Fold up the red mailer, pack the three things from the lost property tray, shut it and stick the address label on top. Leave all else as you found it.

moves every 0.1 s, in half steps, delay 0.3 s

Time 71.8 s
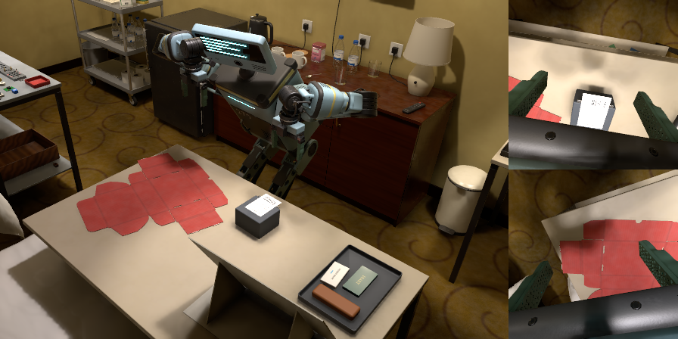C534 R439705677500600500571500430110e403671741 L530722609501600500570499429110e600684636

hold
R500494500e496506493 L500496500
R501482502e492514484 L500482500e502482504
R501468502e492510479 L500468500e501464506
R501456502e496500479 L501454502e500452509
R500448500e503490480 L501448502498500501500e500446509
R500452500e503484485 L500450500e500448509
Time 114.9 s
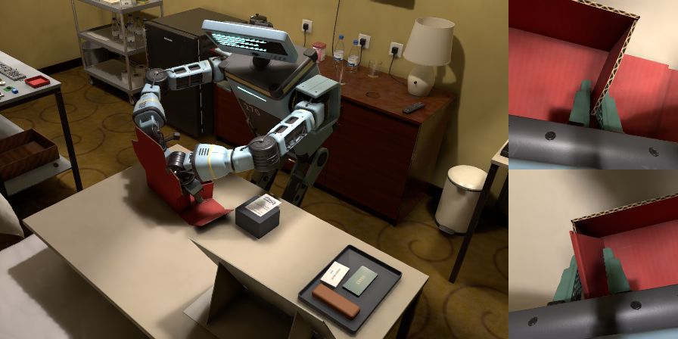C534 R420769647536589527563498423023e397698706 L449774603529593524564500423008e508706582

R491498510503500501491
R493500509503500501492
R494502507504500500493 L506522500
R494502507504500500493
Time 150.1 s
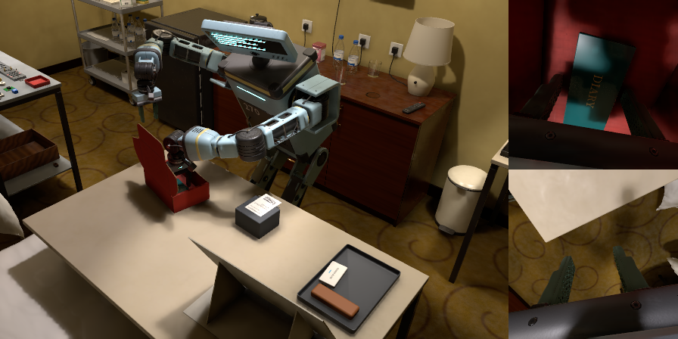C534 R390734689500600500420500439050e394675765 L427771621500600500420500440074e497701591

L585468417499466498500e590478434
L597494403499460498500e604492433
L597502403500458500503e607500440
L598504405502460499500e611502449
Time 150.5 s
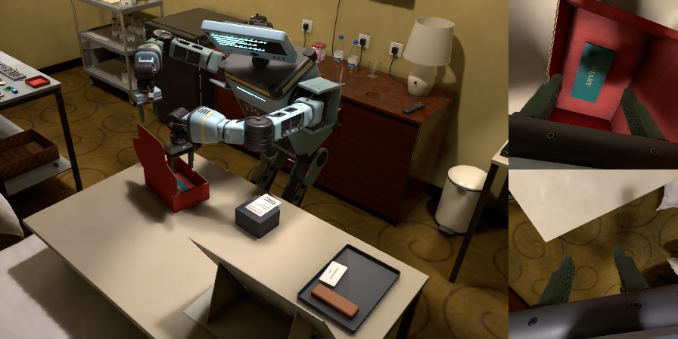C534 R390733689500600500420500439050e394675765 L434748614499600500427500432074e505688584

L597504408501460497500e613502459
L597502408499460498500e608502470
L600506411499460498500e610506478
L603504414500460500500e615504486
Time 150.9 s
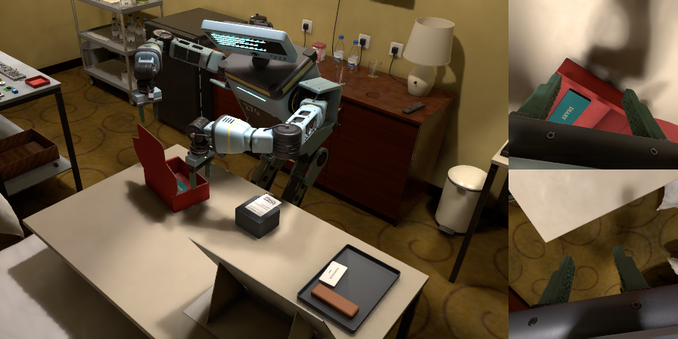C534 R390734689500600500420500439050e394675765 L455748594499600500450500413077e529687570

L607502417500460500500e614502495
L607506418501460497500e607506503
L607504418501460497500e601508509
L607502418500460500500e599506516
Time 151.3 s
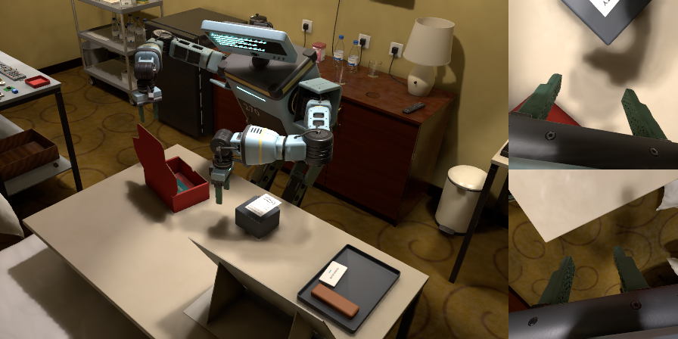C534 R390733689500600500420500439050e394675765 L476748575499600500478500402077e553688565

L608504420500460500500
L609504422500460500500
L612508423499460498500
L612508423499458498500
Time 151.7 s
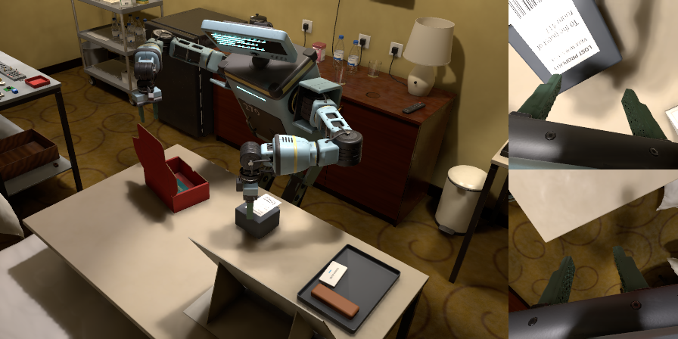C534 R390734689500600500420500439050e394675765 L499749557500600501508501400077e576689567

L611514428500460500500
L614516431500460500500
L614518431499460498500
L614518431499460498500
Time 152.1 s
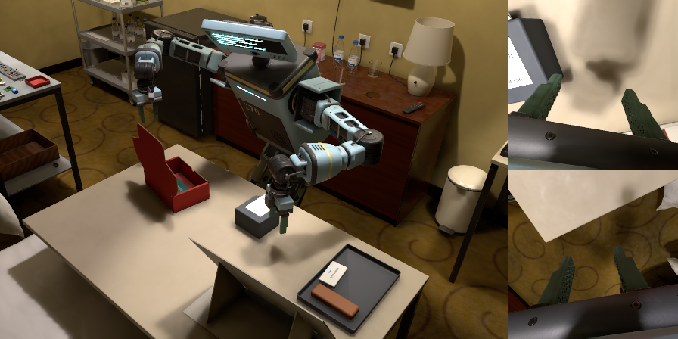C534 R390733689500600500420500439050e394675765 L523750541500600500538500407077e593692573

L613518433498460501500
L613518433498460501500
L607518438500462500500
L566512461499476498500
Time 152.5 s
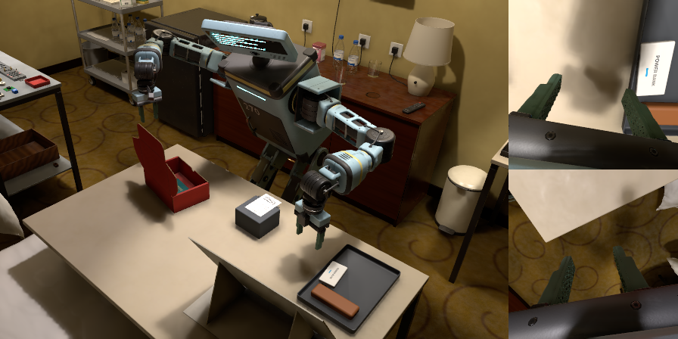C534 R390733689500600500420500439050e394675765 L548754526500600501563500423077e603693579

L523504487
hold
hold
L500500500
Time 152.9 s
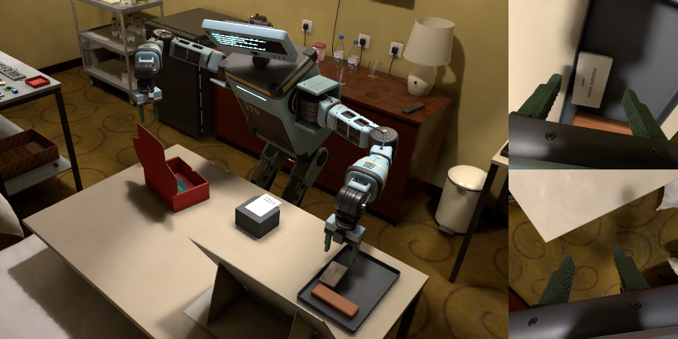C534 R390733688500600500420500439050e394675765 L569758514500600501581501441077e606694580

hold
L497508497500500500481
L491522493
L487534488500498500464
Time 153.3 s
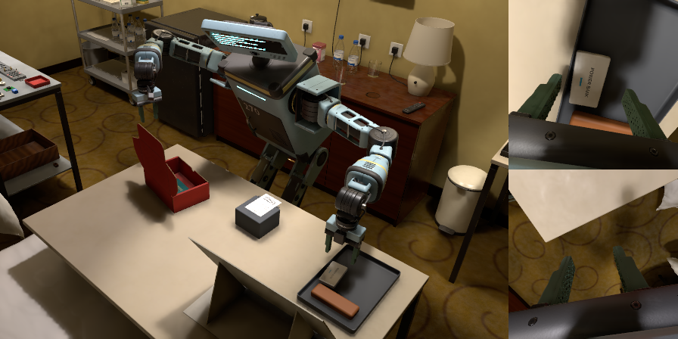C534 R390733689500600500420500439050e394675765 L569757514500600500581500441077e606694580

L489536487
L489536487500498500474
L489536487
L490532491
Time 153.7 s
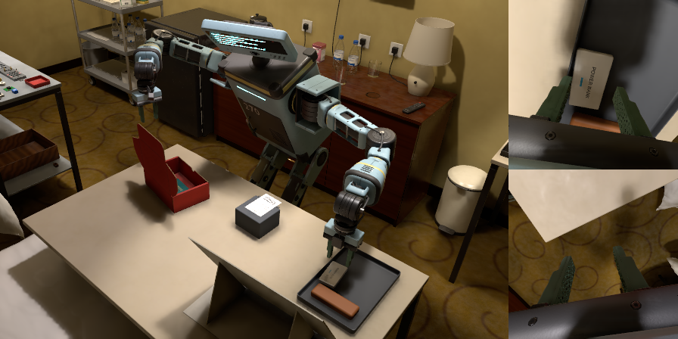C534 R390733689500600500420500439050e394675765 L567762512500600500581500442046e604694579

L496524495
L499518498
L500518500
L504514499
